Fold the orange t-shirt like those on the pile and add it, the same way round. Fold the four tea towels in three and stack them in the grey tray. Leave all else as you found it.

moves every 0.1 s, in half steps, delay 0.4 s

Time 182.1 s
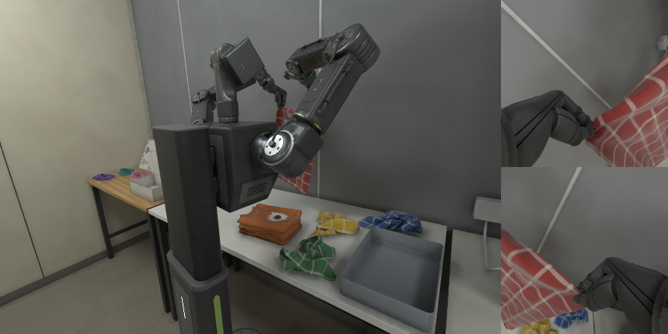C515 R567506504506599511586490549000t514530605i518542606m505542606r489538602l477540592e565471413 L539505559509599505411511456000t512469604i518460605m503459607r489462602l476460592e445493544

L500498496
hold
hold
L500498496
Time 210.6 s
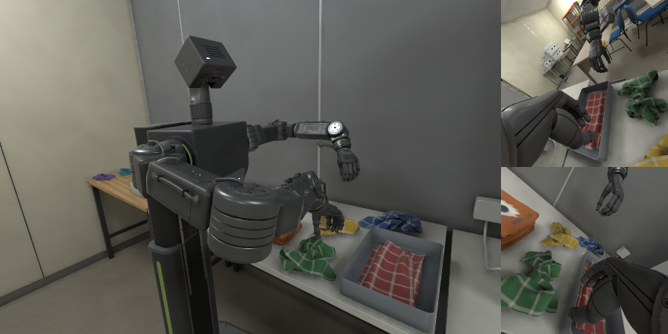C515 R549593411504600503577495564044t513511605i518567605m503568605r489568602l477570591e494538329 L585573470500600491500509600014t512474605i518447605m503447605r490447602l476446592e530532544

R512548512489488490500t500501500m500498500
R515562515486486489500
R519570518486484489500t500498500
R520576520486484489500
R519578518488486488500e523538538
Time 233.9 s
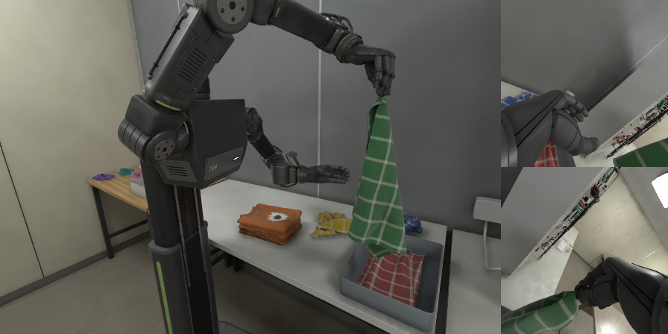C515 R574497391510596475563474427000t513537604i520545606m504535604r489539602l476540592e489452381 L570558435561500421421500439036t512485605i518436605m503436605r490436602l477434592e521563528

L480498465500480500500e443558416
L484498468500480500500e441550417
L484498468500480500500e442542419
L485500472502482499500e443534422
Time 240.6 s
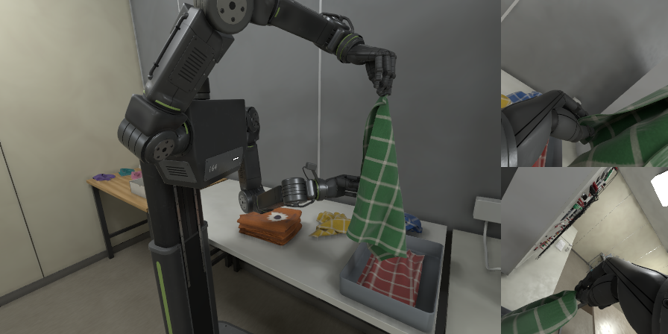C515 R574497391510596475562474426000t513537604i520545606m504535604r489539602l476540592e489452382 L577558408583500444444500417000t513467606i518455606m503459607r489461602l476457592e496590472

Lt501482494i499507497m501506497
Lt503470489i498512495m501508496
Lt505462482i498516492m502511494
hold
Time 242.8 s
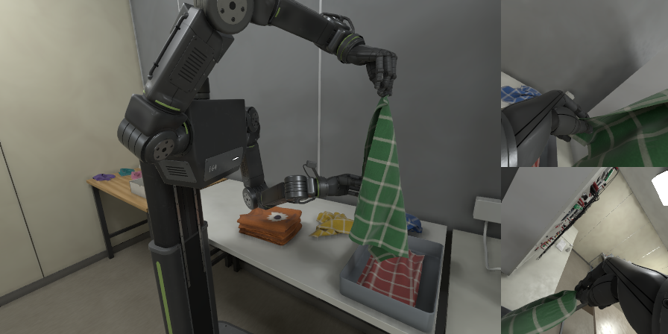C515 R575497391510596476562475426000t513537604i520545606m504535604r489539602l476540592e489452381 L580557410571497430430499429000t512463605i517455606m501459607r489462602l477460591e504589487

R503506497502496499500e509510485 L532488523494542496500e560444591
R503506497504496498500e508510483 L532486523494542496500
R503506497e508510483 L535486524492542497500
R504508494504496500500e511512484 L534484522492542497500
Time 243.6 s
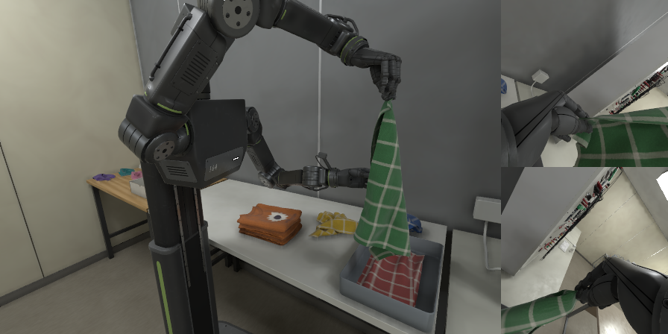C515 R577499390511597478565477427000t513537604i520545606m504535604r489539602l476540592e491455377 L588555415534489407406498466000t512462605i517454606m501459607r489462602l477460591e519576512

R504508494e512514482 L538478522496540495500
R505508496504496500500e512516482 L536476521508532492500
R506508495504496498500e512516484 L535472519519522489500
R506510495504494500500e512518484 L535468519531514486500
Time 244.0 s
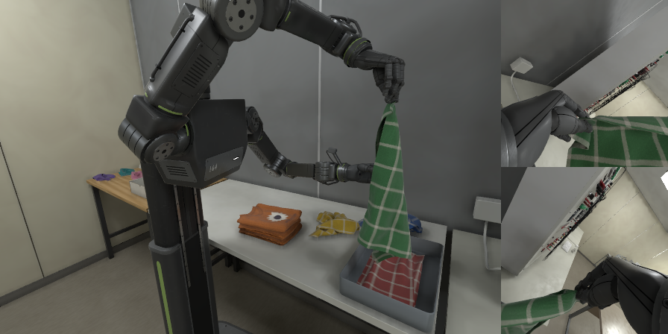C515 R578501389511597480566478428000t513537604i520545606m504535604r489539602l476540592e493456374 L594552419512485402401498488000t512461605i517454607m501459607r489462602l477460591e525567520

R506510493e512518482 L534468518535510485500
R506508493504496500500e512518482 L534466518537508484500
R506510493504496500500e512518484 L534466518536508482500
R506508493504496500500e512518484 L534464518536508482500
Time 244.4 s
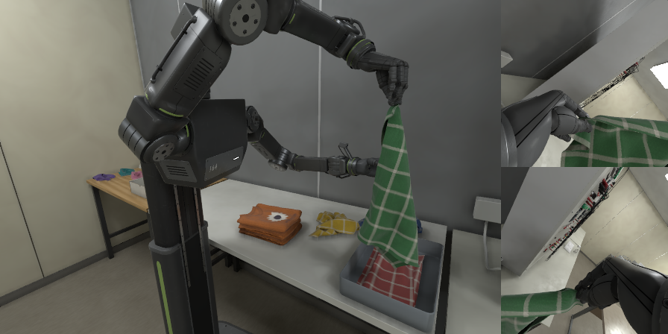C515 R580502389511598483567480429000t513537604i520545606m504535604r489539602l476540592e494458371 L600548422492487401400502508000t512461605i517453607m501459607r489462602l477460591e531561523

R506510493504496500500e512518484 L534464518536506482500
R506510493504496498500e511516486 L533462516537506484500
R506510493504496498500 L531462517537506484500
R505510496504494500500 L531460515538508483500
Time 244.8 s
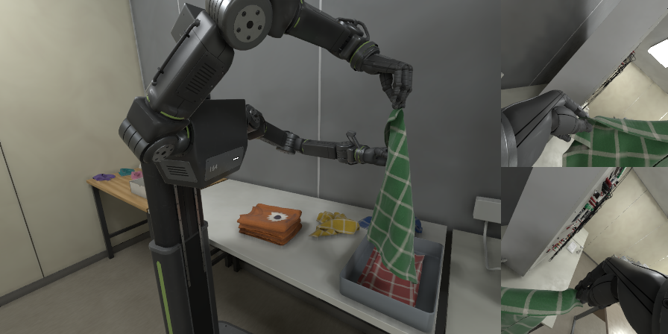C515 R581504388511598485569482430000t513537604i520544606m504535604r489539602l476540592e496461368 L605544425486507401401508514000t512461605i517453607m501459607r489462602l477460591e541543528

R505508496 L530460513538508483500
R506508495504496500500 L529460511538508481500
R506508495504496498500 L528460509536508482500
R506510493504496498500 L527460507536508482500
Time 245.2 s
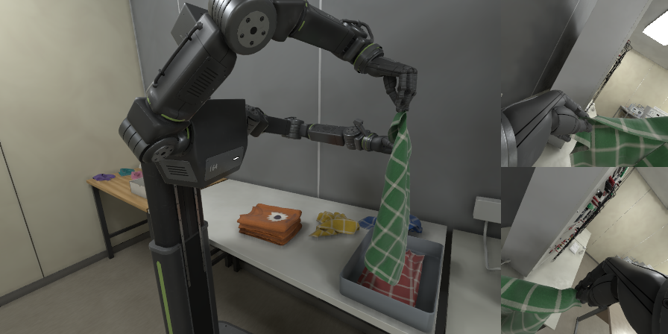C515 R583506387511599488571483432000t513537604i520544606m504535604r489539602l476540592e497463365 L612539427484530406403514521000t512461605i517453607m501459607r489462602l477460591e547525529

R506508493504496498500e503504501 L526460504537506484500
R506508493504496500500 L523460503537506484500
R505508496504496500500 L521462502537506484500
R505508496503496501500 L521462502536508482500
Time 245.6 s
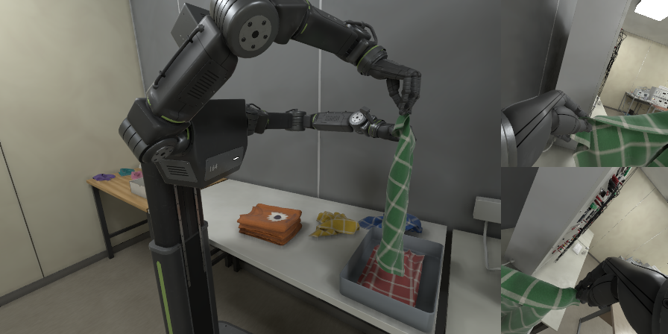C515 R585508387511599490573485433000t513537604i520544606m504535604r489539602l476540592e498465364 L617533430483550415406518529000t512460605i517453607m501459607r489462602l477460591e550519527

R504508494503496501500e503502503 L520462500536508482500
R504506494502496499500 L517462499536508482500
R504506494504496498500 L516464497536508482500
R502506495 L514464498536508482500
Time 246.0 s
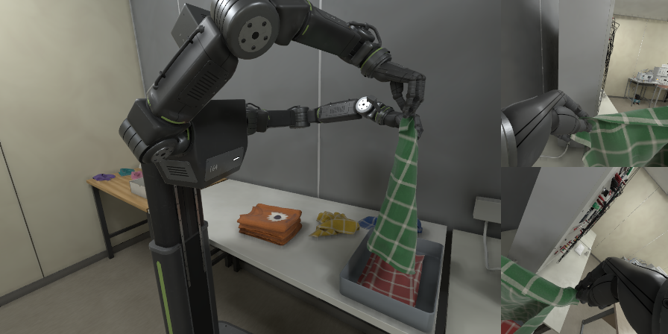C515 R586509386512599492574486434000t513537604i520544606m504535604r489539602l476540592e498465364 L621529431485565426409520536000t512460604i517453607m501459607r489462602l477460591e553517524

R504506494504496500500 L514466496537508484500
R504506494 L511468495537508484500
R503506497 L510470493537508484500
R503506497502498499500 L508470494536508482500
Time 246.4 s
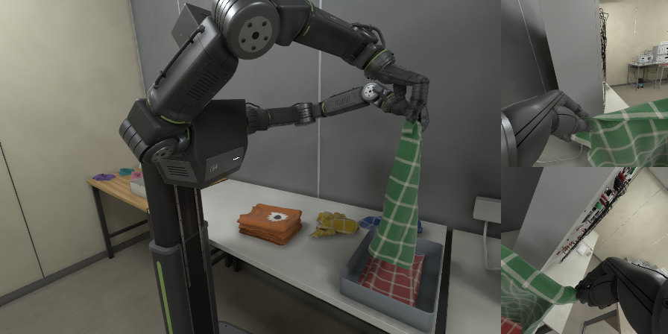C515 R588511385512599494576487436000t513537604i520544606m504535604r489539602l476540592e498465363 L625523432490582443413520545000t512460604i517453607m501459607r489462602l477460591e558512517

R501506497502498499500 L506472495536508482500
R501504497 L504474494536508482500
R500504496502498499500 L504478494537508484500
R500502496502498499500 L503478492537508484500
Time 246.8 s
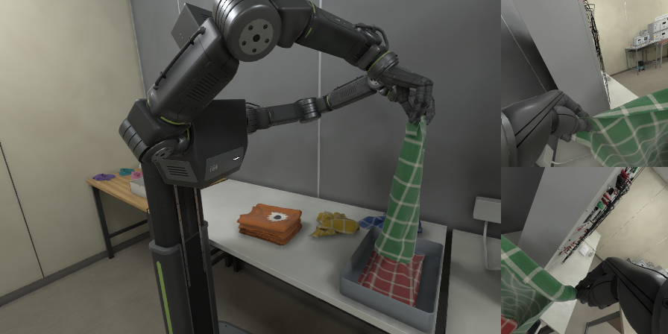C515 R589512385511599496577489437000t513537604i520544606m504535604r489539602l476540592e499467362 L628519431495592461417518553000t512460604i517453607m501459607r489462602l477460591e561507511

R498502496 L501482493535508485500
L499488494525506487500
R497500499 L497492497
hold
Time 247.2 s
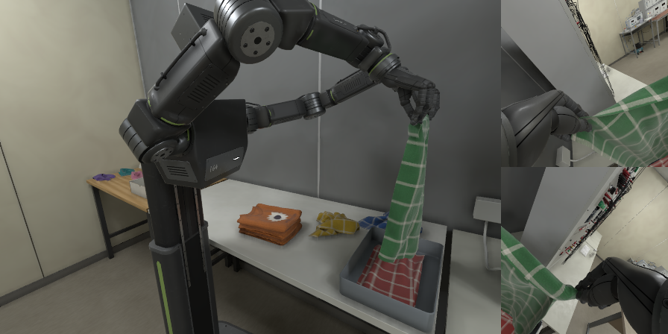C515 R590513384512599497577489438000t513537604i520544606m504535604r489539602l476540592e499467362 L629516431501597478420515559000t512460604i517453607m501459607r489462602l477460591e563504506

hold
hold
hold
hold
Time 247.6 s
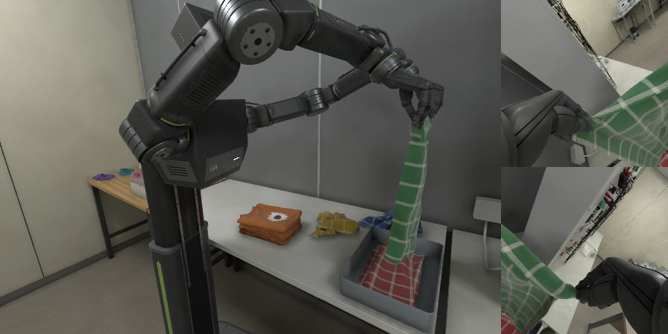C515 R590513384512599498578489438000t513537604i520544606m504535604r489539602l476540592e499468361 L630514431508599493424511564000t512460604i517453607m501459607r489462602l477460591e564501502

hold
R495498498 L495498498
L495498498
R495498498
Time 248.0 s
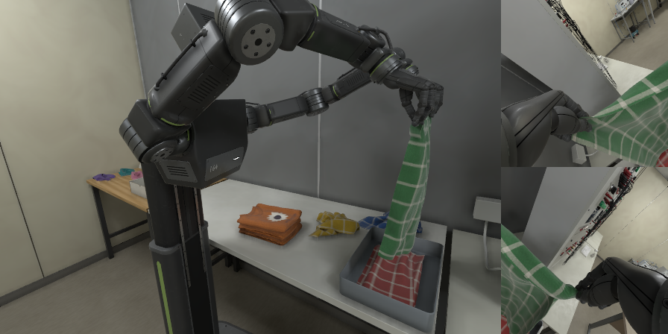C515 R590513384512599497578489438000t513537604i520544606m504535604r489539602l476540592e499468361 L630513431508599493424511564000t512460604i517453607m501459607r489462602l477460591e564501502

hold
hold
hold
hold
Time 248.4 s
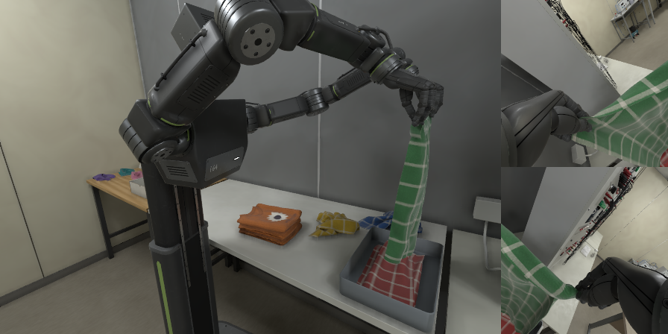C515 R590513384512599498578489438000t513537604i520544606m504535604r489539602l476540592e499468361 L630513431508599493424511564000t512460604i517453607m501459607r489462602l477460591e564501502

hold
hold
hold
hold
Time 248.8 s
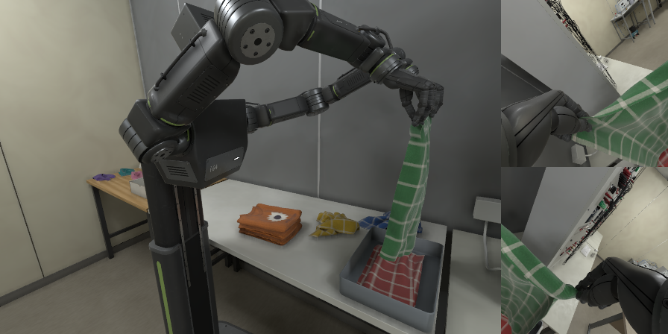C515 R590513384512599498578489438000t513537604i520544606m504535604r489539602l476540592e499468361 L630513431508599493424511564000t512460604i517453607m501459607r489462602l477460591e564501502

hold
hold
hold
hold
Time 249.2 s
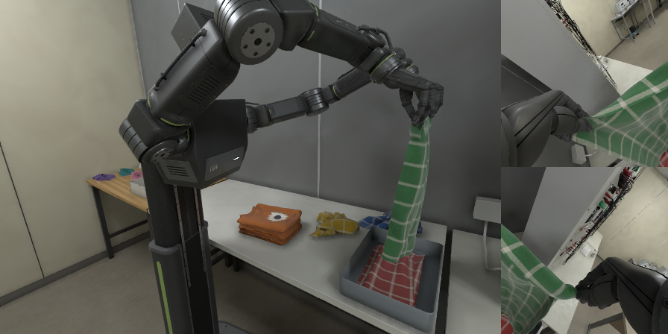C515 R590513384512599498578489438000t513537604i520544606m504535604r489539602l476540592e499468361 L630513431508599493424511564000t512460604i517453607m501459607r489462602l477460591e564501502

hold
hold
hold
R497506497501500502500 L497500497
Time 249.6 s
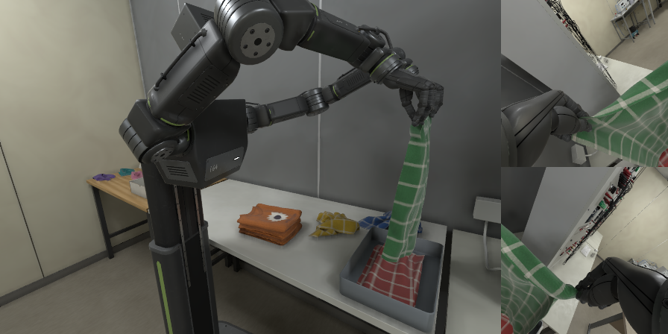C515 R590513384512599498578489438000t513537604i520544606m504535604r489539602l476540592e499468361 L630513431508599493424511564000t512460604i517453607m501459607r489462602l477460591e564501502

R497512497 L498504496503500501500
R498522496 L500508496
R500528496 L502512495
R501534493 L502514495e503500492
R501536493 L502516495e502500495
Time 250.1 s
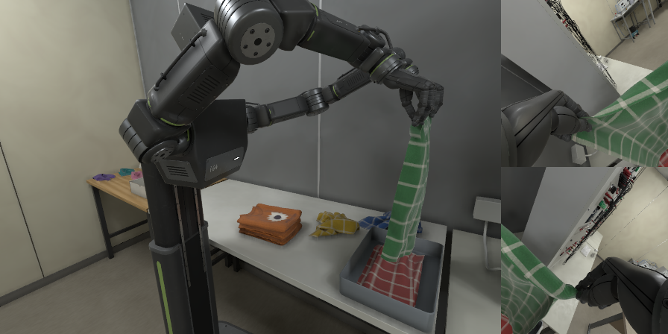C515 R590514384511599498578490438000t513537604i520544606m504535604r489539602l476540592e500468361 L630514431508599493424511564000t512460604i517453607m501459607r489462602l477460591e564501502

R501536493502498499500 L503516497
R502536495 L503516497500500500500
R501536493503500501500 L503516497
R501534493 L502514495
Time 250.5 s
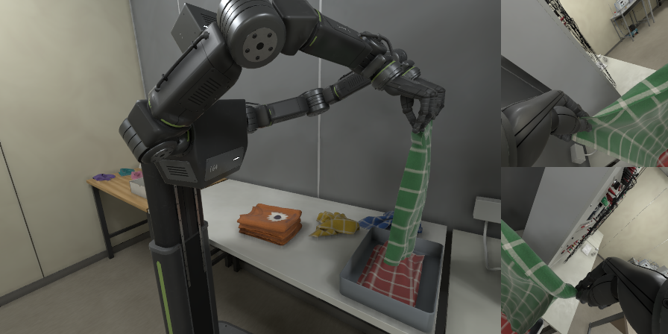C515 R590518383511599498578490438000t513537604i520544606m504535604r489539602l476540592e500469360 L631515430508600494424510564000t512460604i517453607m501459607r489462602l477460591e564501501

R502528495e511514504 L502512495501500502500
R500522496 L500508496
L499504498
hold
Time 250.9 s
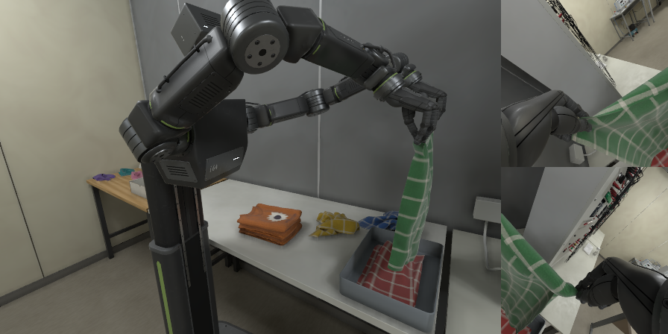C515 R591524382511599499578491439000t513537604i520544606m504535604r489539602l476540592e502472359 L632518430507600494424509564000t512460604i517453607m501459607r489462602l477460591e564502501

hold
hold
R497500499
hold
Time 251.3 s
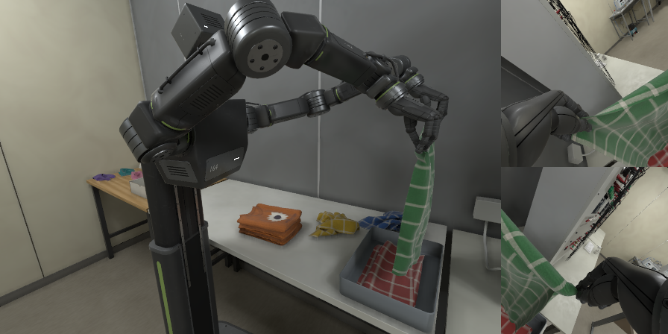C515 R592528382510599499578491438000t513537604i520544606m504535604r489539602l476540592e503473359 L633520429506600494423508564000t512460604i517453607m501459607r489462602l477460591e565502500

hold
hold
hold
hold
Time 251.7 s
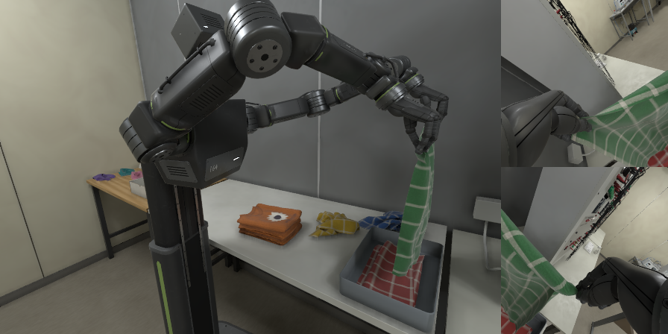C515 R592528382510599499578491438000t513537604i520544606m504535604r489539602l476540592e503474359 L633520429506600494424509564000t512460604i517453607m501459607r489462602l477460591e565502500

hold
hold
hold
hold
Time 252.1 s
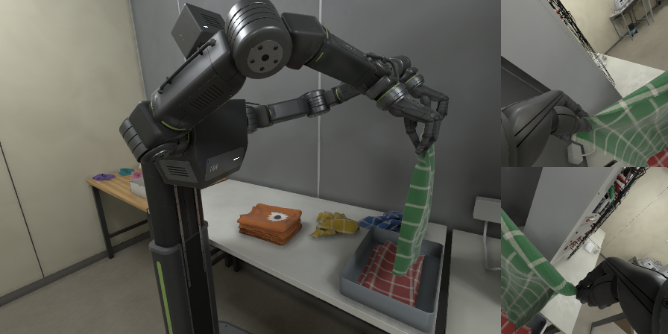C515 R592528382510599499578491438000t513537604i520544606m504535604r489539602l476540592e503474359 L633520429506600494424509564000t512460604i517453607m501459607r489462602l477460591e565502500

hold
R495504494 L498500495
R495510489 L498504490
R493514485 L496508486
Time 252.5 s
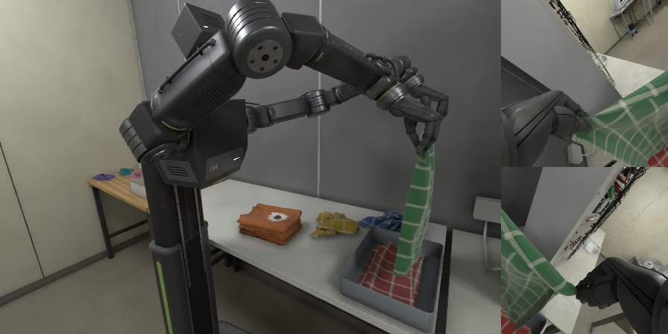C515 R592528382510599499578491438000t513537604i520544606m504535604r489539602l476540592e503474359 L633520429506600494424509564000t512460604i517453607m501459607r489462602l477460591e565502500

R493516485 L493512485
R493516485 L492516486
R492518486 L492518486
R491520489 L491520491
R491524491 L492522492
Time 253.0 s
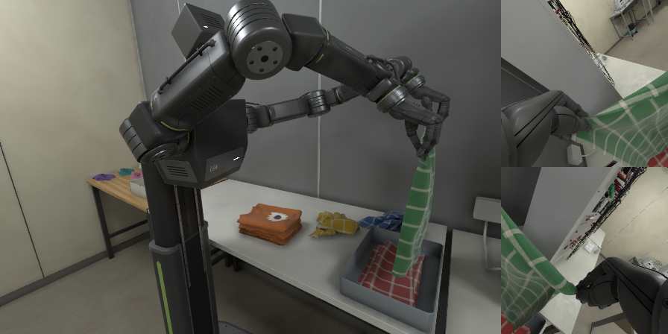C515 R592530380510599499578491438000t513537604i520544606m504535604r489539602l476540592e503474358 L633522428506600494424509564000t512460604i517453607m501459607r489462602l477460591e565503499

R491526495e510524487 L492526497
R493528499e510526487 L493528499
R489530505e510526489 L489530505
R484532509e508518494 L484530509
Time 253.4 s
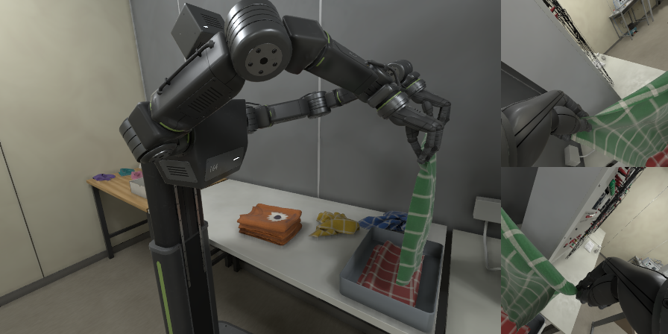C515 R591534378510599499578491438000t513537604i520544606m504535604r489539602l476540592e503475356 L632525426506600494424508564000t512460604i517453607m501459607r489462602l477460591e565504499

R478534514e505512498 L478532514
R471536519 L472536521
R469538523 L469538523
R466540526 L466540526
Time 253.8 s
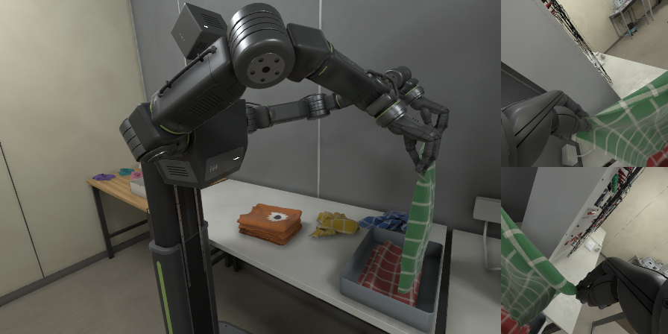C515 R590539379510599499578491438000t513537604i520544606m504535604r489539602l476540592e504479354 L631530426507600494424509564000t512460604i517453607m501459607r489462602l477460591e565506501

R464544527 L462544528
R461546530 L461546530
R459548531501500502500 L459548531
R456550535e510508513 L457548532
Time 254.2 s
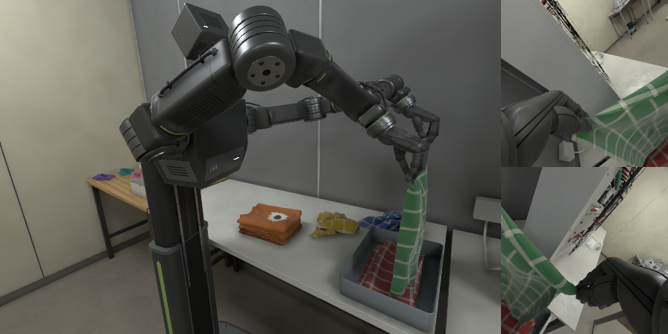C515 R586545382510599499578491438000t513537604i520544606m504535604r489539602l476540592e504479354 L627536430507600494424509564000t512460604i517453607m501459607r489462602l477460591e563509507

R456552535 L456550533
R456552535 L456550533
R457550532 L458550534
R458548529 L459548531
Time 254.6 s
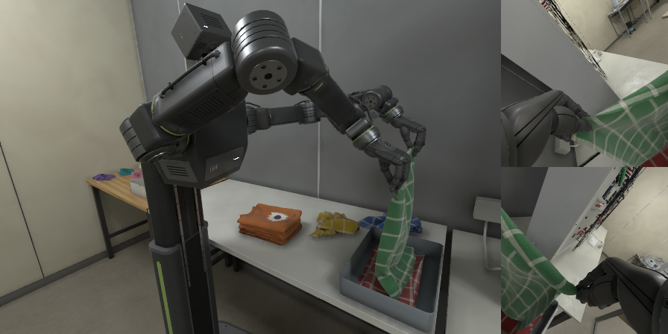C515 R581552386510599499578491438000t513537604i520544606m504535604r489539602l476540592e505480354 L622543434507600494424509564000t512460604i517453607m501459607r489462602l477460591e560512513

R462546528e516530506 L463546530
R468544525e516540497 L467542524
R474540520 L473538518
R480534513 L480532513
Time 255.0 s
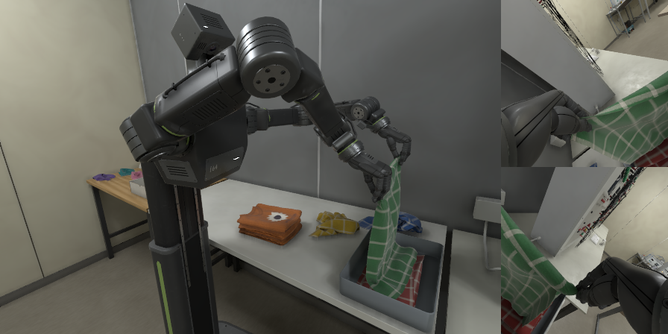C515 R574561392510600499578492438000t513537604i520544606m504535604r489539602l476540592e507483357 L614553440507600494424509564000t512460604i517453607m501459607r489462602l477460591e555515522

L486522508
R493510503
hold
R496500500
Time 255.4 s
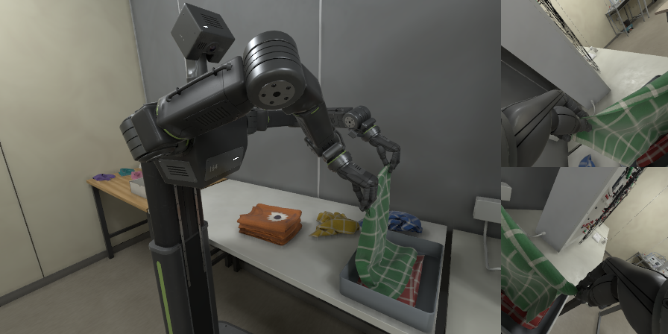C515 R570567396510600499578492438000t513537604i520544606m504535604r489539602l476540592e509487357 L610559443507600494424509564000t512460604i517453607m501459607r489462602l477460591e552516526

hold
hold
hold
L497498499
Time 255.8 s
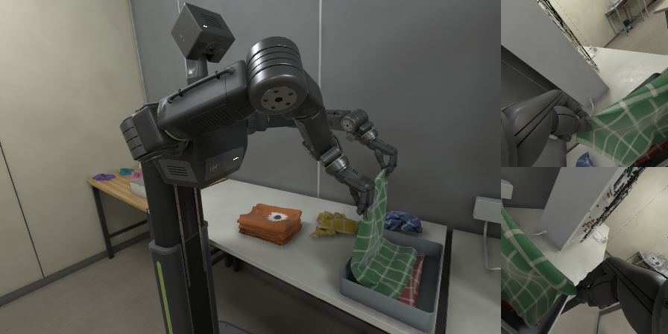C515 R569569397510600499578492438000t513537604i520544606m504535604r489539602l476540592e510489357 L609561444506600494424509564000t512460604i517453607m501459607r489462602l477460591e551516527

L500498500
R498498501
hold
hold
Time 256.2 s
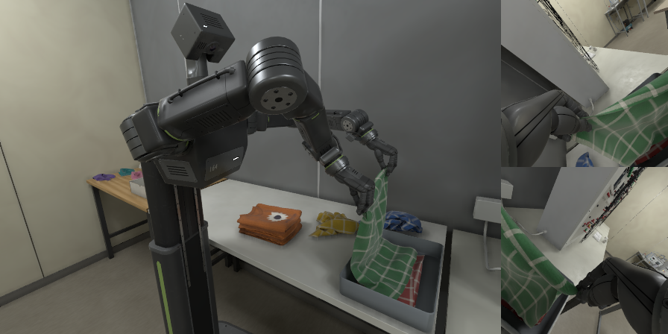C515 R569570397510600499578492438000t513537604i520544606m504535604r489539602l476540592e510489357 L609561444506600494424509564000t512460604i517453607m501459607r489462602l477460591e551516527

hold
hold
hold
hold
